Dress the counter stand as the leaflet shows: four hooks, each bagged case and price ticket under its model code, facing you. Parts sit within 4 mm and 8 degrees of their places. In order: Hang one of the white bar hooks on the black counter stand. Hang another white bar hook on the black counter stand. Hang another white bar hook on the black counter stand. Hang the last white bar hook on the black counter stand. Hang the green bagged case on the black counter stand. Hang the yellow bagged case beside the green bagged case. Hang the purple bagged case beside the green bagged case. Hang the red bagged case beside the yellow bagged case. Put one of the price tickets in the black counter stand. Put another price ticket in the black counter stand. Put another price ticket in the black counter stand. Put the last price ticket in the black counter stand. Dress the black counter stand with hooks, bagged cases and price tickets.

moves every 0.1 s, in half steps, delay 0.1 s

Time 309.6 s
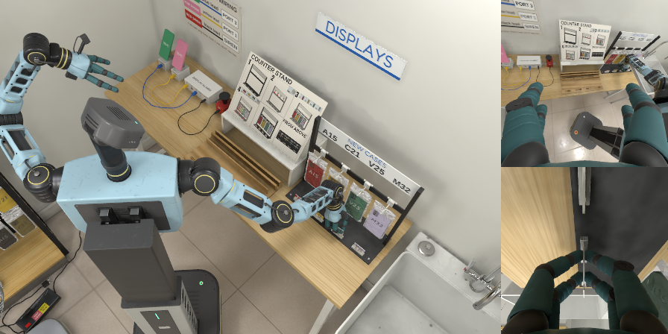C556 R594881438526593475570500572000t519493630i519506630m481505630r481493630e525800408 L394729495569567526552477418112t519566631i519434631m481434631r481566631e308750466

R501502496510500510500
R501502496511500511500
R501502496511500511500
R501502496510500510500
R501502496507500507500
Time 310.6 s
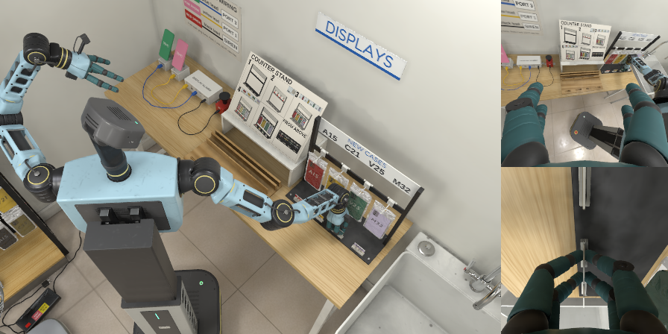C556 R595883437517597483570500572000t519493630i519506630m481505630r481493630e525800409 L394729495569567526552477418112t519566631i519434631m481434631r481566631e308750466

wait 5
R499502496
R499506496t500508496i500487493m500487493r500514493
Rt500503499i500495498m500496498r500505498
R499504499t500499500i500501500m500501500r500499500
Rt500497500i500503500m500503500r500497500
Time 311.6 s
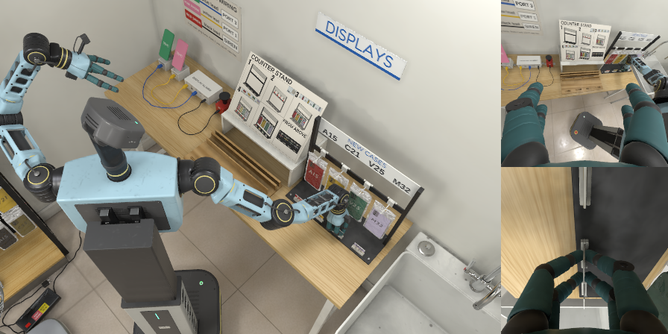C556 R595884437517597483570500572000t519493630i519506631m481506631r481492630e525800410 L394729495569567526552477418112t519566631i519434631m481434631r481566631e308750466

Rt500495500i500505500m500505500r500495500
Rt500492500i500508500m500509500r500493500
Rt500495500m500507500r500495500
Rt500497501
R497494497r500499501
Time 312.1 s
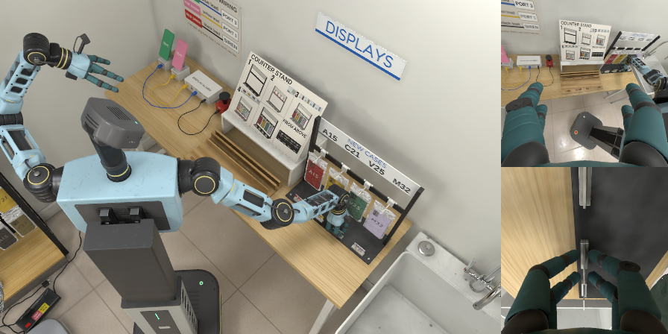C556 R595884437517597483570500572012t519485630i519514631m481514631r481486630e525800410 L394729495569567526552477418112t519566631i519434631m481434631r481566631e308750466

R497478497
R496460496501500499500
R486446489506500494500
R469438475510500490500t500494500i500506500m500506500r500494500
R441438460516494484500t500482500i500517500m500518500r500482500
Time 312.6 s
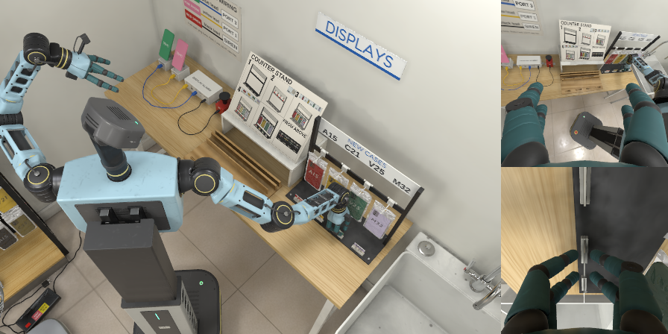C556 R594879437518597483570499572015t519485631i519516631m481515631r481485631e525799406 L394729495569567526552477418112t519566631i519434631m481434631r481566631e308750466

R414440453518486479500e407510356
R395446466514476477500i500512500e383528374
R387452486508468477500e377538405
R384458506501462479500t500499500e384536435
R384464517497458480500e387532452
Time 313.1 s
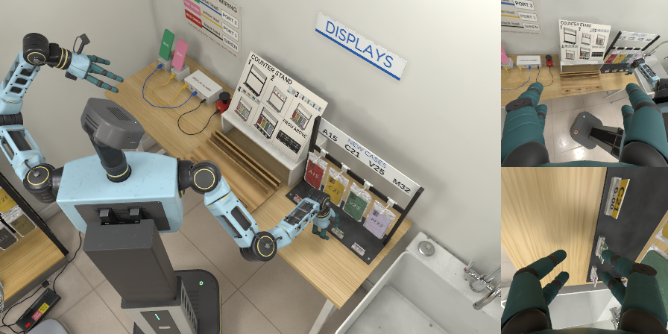C556 R578868431532595496560483578049t519467631i519532631m481532631r481467631e507801381 L393729495569567526552477418112t519566631i519434631m481434631r481566631e308750466

R384468520494456483500e387528463
R388470518496458484500e391522470
R405474516497464486500e402518479
R426478511499472490500e418514489
R453486507e446512497
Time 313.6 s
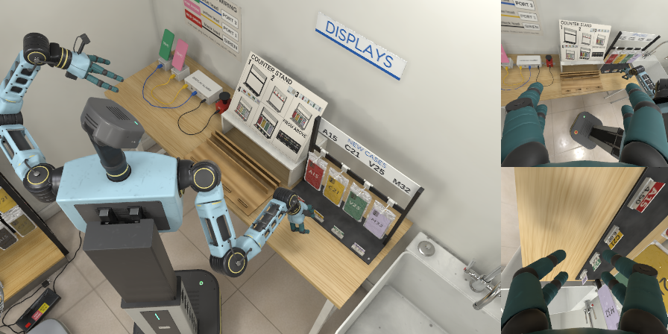C556 R555861435545589505531479593050t519467631i519533631m481533631r481467631e482807372 L393729495569567526552477418112t519566631i519434631m481434631r481566631e308750467

hold
hold
hold
R501500499500500500500
hold
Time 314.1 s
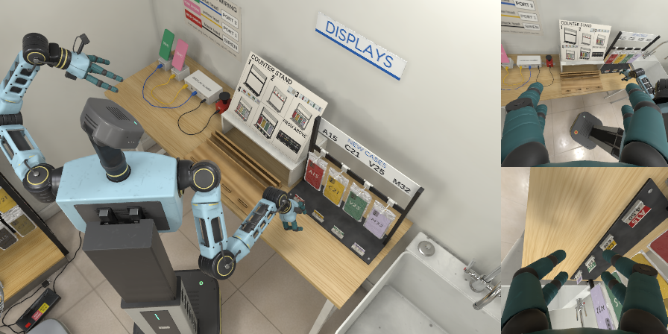C556 R551859436545589507526479594050t519467631i519533631m481533631r481467631e478808372 L393729495569567526552477418112t519566631i519434631m481434631r481566631e308750467

hold
R499500499
hold
hold
hold
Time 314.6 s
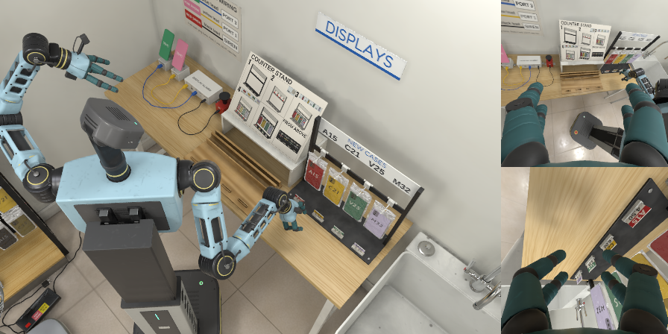C556 R551859436546589507526479594050t519467631i519533631m481533631r481467631e478808372 L393729495569567526552477418112t519566631i519434631m481434631r481566631e308750467

hold
hold
hold
hold
hold
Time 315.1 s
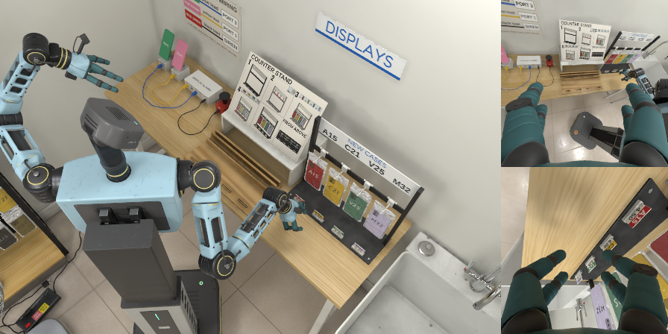C556 R551860436545589507526479594050t519467631i519533631m481533631r481467631e478808372 L393729495569567526552477418112t519566631i519434631m481434631r481566631e308750467

done
